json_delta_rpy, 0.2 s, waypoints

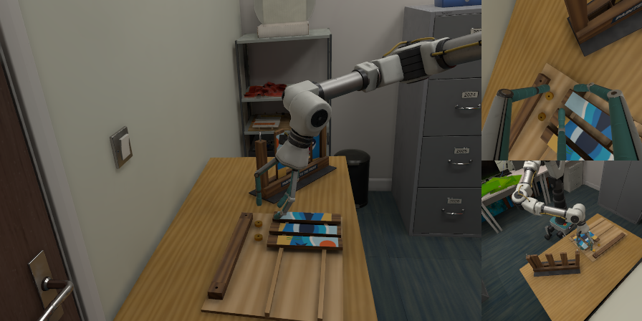R 633 -384 50, 36 -8 -93, -91 20 -37, 59, tips 0 -35 199, 31 18 199, -31 18 199. Base. Camera 679 574 595, 3 -92 -38, -100 0 -8

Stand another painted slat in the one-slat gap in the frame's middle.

{"arm": {"position": {"x": -0.3, "y": -0.4, "z": -15.6}, "thumb": {"thumb_x": 0.0, "thumb_y": 0.0, "thumb_z": -0.2}, "index": {"index_x": 0.2, "index_y": 0.0, "index_z": -0.1}, "middle": {"middle_x": -0.2, "middle_y": -0.1, "middle_z": 0.0}}}
